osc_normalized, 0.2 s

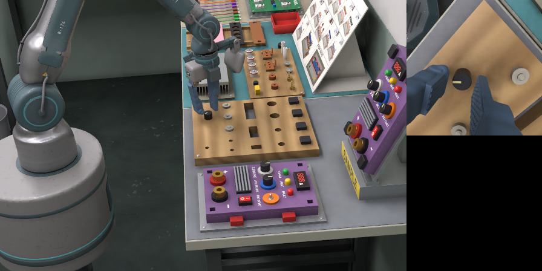R 502 31 859, 4 0 -100, 98 17 4, 31. Base. Camera 1 -1546 1827, 24 81 -54, 94 -33 -7

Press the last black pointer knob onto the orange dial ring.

[-0.004, -0.007, -0.065, 0.000, 0.000, 0.014, 0.32, 0.000, 0.000, 0.000]
